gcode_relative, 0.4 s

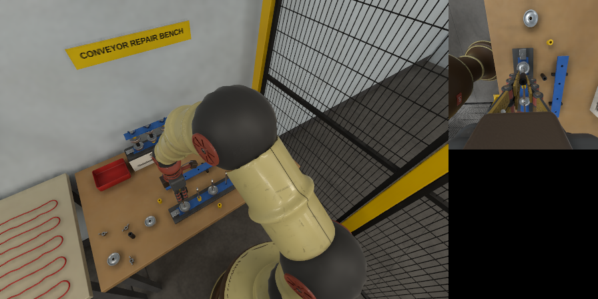R 464 226 153, 0 0 -100, 96 27 0, 15. Base. Camera 47 171 937, 59 -19 -78, -30 -95 0

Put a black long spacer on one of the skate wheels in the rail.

G91 G1 X1.5 Y0.1 Z-65.3 A0.0 B0.0 C0.0 S8.9
